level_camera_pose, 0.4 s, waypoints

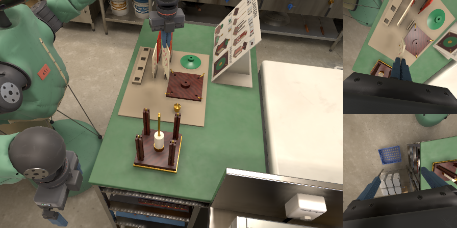R -210 620 224, 0 100 0, 7 0 100, 110. L 7 611 785, 0 100 0, 97 0 26, 3. Base. Camera 896, 3 80 61, 100 -4 0
R448655306500600500507500600110 L502653446500600500597500526003 B500500500

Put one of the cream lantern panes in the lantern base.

R447655306500600500507500600110 L499639414501600500577499564000
